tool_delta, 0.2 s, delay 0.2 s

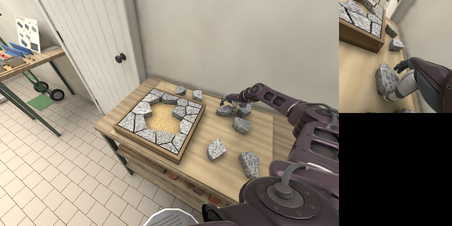R 326 530 515, 0 100 0, -52 0 85, 63, tips 13 4 106, 20 80 106, 5 79 105, -9 34 55, -18 33 49. Base. Head -22 48. Camera 594, 0 74 67, 100 0 0

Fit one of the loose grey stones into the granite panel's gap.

R501500511500500500508t500493498i500500500m500501500r500500501l500500500 B500500500
